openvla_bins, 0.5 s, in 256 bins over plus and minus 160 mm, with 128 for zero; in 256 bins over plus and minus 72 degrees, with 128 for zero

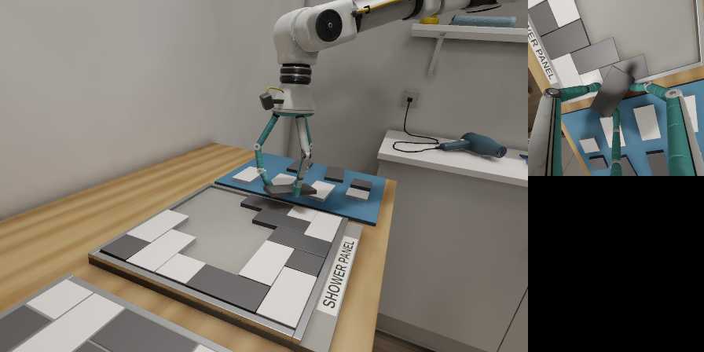R 49 19 655, -5 96 26, -33 -26 91, 62, tips 0 -39 200, 31 18 200, -31 19 199. Base. Camera 303, 8 -93 -36

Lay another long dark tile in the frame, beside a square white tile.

77 156 45 119 166 142 68 128 128 128 128 128 128 128 128 128 128 128 128
